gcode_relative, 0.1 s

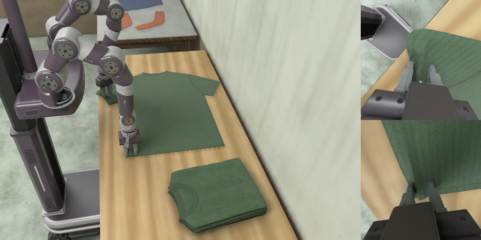R 324 -231 814, 0 0 -100, 100 0 0, 32. L 232 233 814, -1 0 -100, 84 54 -1, 34. Base. Camera 300 -1291 1955, 18 73 -67, 98 -20 4

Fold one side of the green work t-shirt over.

T1 G91 G1 X0.5 Y-0.7 Z0.0 A0.0 B-0.2 C0.0 S27.0
T2 G91 G1 X1.3 Y0.9 Z0.0 A-0.1 B0.1 C-0.2 S28.5
